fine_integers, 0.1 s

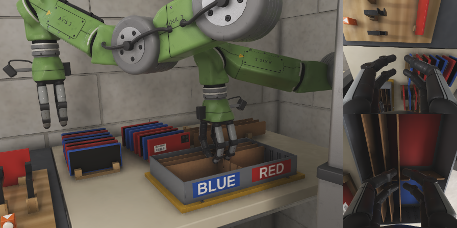R 262 -5 56, -3 -2 -100, -98 21 3, 10, tips 19 -13 147, 18 13 146, -18 14 147, -18 -10 145. L 470 332 175, 0 0 -100, 98 -21 0, 16, tips 18 16 147, 18 -16 146, -18 -16 146, -18 16 146. Base. Camera -255 531 317, 78 -59 -20, -61 -79 -4
26171,-489,5578,19464,-24184,-115,1010,1850,-1305,14655,1842,1305,14629,-1842,1383,14658,-1842,-1041,14519,46983,33225,17508,-24453,-19723,39,1580,1845,1622,14656,1842,-1557,14624,-1842,-1561,14625,-1842,1559,14624,0,0,0

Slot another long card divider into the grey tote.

26208,-434,5791,19448,-24185,-111,1032,1851,-1324,14656,1842,1355,14645,-1842,1404,14636,-1842,-1768,14704,46987,33224,17504,-24445,-19716,41,1635,1845,1547,14590,1842,-1544,14656,-1842,-1545,14657,-1842,1543,14656,14,2,-1
